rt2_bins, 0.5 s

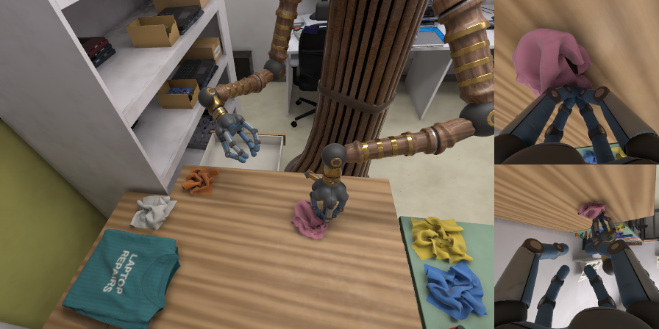R 619 1 1020, 8 88 -47, -68 40 62, 50, tips 0 -35 178, 35 0 179, 0 35 179, -35 0 179. L 521 312 805, 18 16 -97, -75 -62 -24, 1, tips 0 9 179, 10 0 180, 2 -11 179, -9 -2 179. Base. Camera 1010 542 1699, -38 -55 -74, -74 66 -11

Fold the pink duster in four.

0 128 128 128 128 128 128 189 128 128 128 128 128 128 128 128 128 128 128 128 130 128 127 102 157 126 255 128 128 128 128 128 128 128 128 128 128 128 128 128 128 128
